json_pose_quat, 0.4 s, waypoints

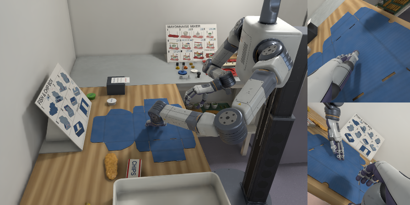R 337 -9 76, 40 6 -91, 90 14 41, 52, tips 15 13 124, 21 80 126, 4 81 125, -12 82 122, -27 82 109. L 514 193 2, -1 13 -99, -16 98 13, 30, tips 55 -104 75, 26 -141 100, 4 -156 99, -18 -145 97, -39 -121 87. Base. Camera 498 1186 797, 4 -86 -51, -100 -5 1
{"right": {"position": [0.337, -0.009, 0.076], "rotation": [0.137, 0.635, 0.744, 0.157], "gripper": 0.052, "thumb": [0.015, 0.013, 0.124], "index": [0.021, 0.080, 0.126], "middle": [0.004, 0.081, 0.125], "ring": [-0.012, 0.082, 0.122], "little": [-0.027, 0.082, 0.109]}, "left": {"position": [0.514, 0.193, 0.002], "rotation": [0.002, 0.078, -0.995, -0.063], "gripper": 0.030, "thumb": [0.055, -0.104, 0.075], "index": [0.026, -0.141, 0.100], "middle": [0.004, -0.156, 0.099], "ring": [-0.018, -0.145, 0.097], "little": [-0.039, -0.121, 0.087]}, "base": [0.000, 0.000, 0.000]}

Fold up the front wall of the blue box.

{"right": {"position": [0.337, -0.009, 0.047], "rotation": [0.136, 0.635, 0.744, 0.156], "gripper": 0.034, "thumb": [0.016, 0.022, 0.123], "index": [0.021, 0.074, 0.125], "middle": [0.004, 0.077, 0.125], "ring": [-0.012, 0.080, 0.122], "little": [-0.027, 0.081, 0.109]}, "left": {"position": [0.479, 0.188, -0.004], "rotation": [0.005, 0.077, -0.995, -0.070], "gripper": 0.029, "thumb": [0.056, -0.104, 0.075], "index": [0.027, -0.144, 0.096], "middle": [0.004, -0.152, 0.102], "little": [-0.039, -0.122, 0.086]}}
